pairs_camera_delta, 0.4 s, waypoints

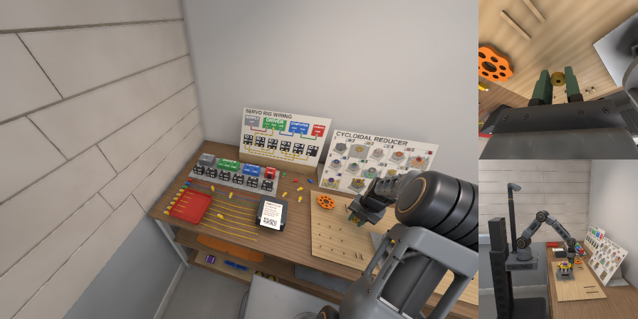R 477 242 672, 0 75 67, 67 50 -55, 24. Base. Head 18 42. Camera 697, 0 -74 -67

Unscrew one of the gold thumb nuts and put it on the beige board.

position x=+0 y=+28 z=+26 rotation rx=+0.0 ry=+0.7 rz=+0.6 grip=-3 | base forward=+0 left=+0 turn_left=+0.0
